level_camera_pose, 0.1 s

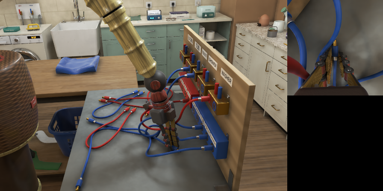R 87 642 866, 21 98 -5, -64 10 -76, 16. Base. Camera 664, -2 44 90, 100 4 0
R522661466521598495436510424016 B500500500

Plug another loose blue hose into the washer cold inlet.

R522661466521598495436510424000
